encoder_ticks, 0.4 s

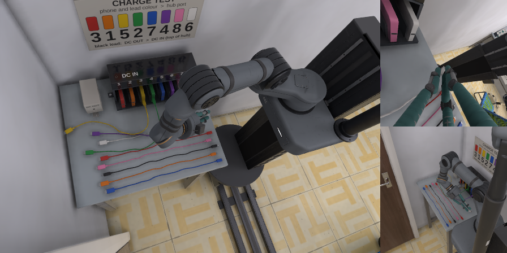R joints 25 -38 67 101 -33 79 -115, 336 -84 69, -74 -34 -58, -52 -24 82, 15. Torso joints 790. Base. Camera 678 267 960, -27 -32 -91, -94 30 17
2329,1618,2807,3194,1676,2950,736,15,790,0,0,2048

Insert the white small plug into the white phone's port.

2306,1549,2757,3276,1603,2905,736,0,790,0,0,2048
